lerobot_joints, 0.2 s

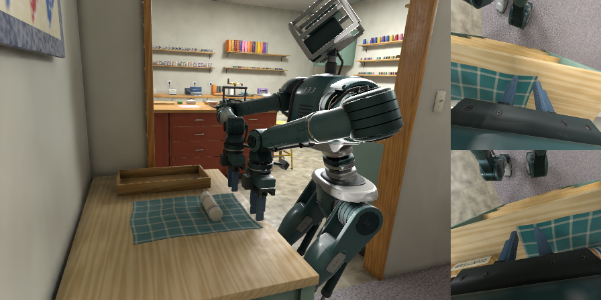R joints 78 6 -92 98 -102 89 -97, 359 57 878, -1 0 -100, -17 99 0, 33. L joints 105 67 -125 133 -101 71 -103, 319 260 876, 0 1 -100, -18 98 1, 33. Torso joints 388. Base. Camera 503 987 1245, -12 -96 -25, -99 11 4
{"right_j1.pos": 77.9, "right_j2.pos": 6.2, "right_j3.pos": -91.8, "right_j4.pos": 97.9, "right_j5.pos": -101.7, "right_j6.pos": 88.7, "right_j7.pos": -97.5, "right_grip.pos": 30, "left_j1.pos": 105.1, "left_j2.pos": 66.7, "left_j3.pos": -125.3, "left_j4.pos": 132.8, "left_j5.pos": -100.8, "left_j6.pos": 70.8, "left_j7.pos": -103.3, "left_grip.pos": 30, "t1.pos": 388.1, "forward.pos": 0.0, "left.pos": 0.0, "turn_left.pos": 0.0}

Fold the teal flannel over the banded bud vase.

{"right_j1.pos": 76.7, "right_j2.pos": 5.8, "right_j3.pos": -92.9, "right_j4.pos": 96.6, "right_j5.pos": -102.9, "right_j6.pos": 87.4, "right_j7.pos": -98.1, "right_grip.pos": 30, "left_j1.pos": 103.4, "left_j2.pos": 66.5, "left_j3.pos": -125.9, "left_j4.pos": 131.6, "left_j5.pos": -102.5, "left_j6.pos": 69.4, "left_j7.pos": -103.6, "left_grip.pos": 30, "t1.pos": 388.0, "forward.pos": 0.0, "left.pos": 0.2, "turn_left.pos": 0.0}
